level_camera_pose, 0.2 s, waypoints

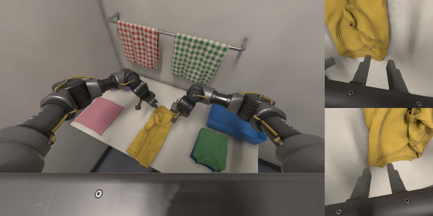R 96 680 417, -10 94 33, -92 -22 32, 32. L -55 658 465, 32 94 13, -68 13 72, 32. Base. Head 0 56. Camera 758, 0 83 56, 100 0 0
R524670354490594533408478532032 L486665366532594513432513572032 B500500500 E500500

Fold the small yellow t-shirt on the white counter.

R524671354 L488667369532594513423517562032
